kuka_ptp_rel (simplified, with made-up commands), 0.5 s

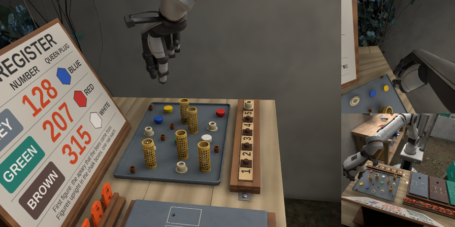R joints 16 34 70 -48 55 39, 781 -286 121, 3 -6 -100, 60 -80 7, 17, tips 21 48 176, 33 86 178, 9 85 178, -14 57 94, -30 56 85. Torso joints 431. Camera 479 542 498, 28 -82 -50, -96 -27 -9

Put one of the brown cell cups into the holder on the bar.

PTP_REL {A1 -1.23, A2 6.44, A3 -6.78, A4 -2.51, A5 2.38, A6 3.68}
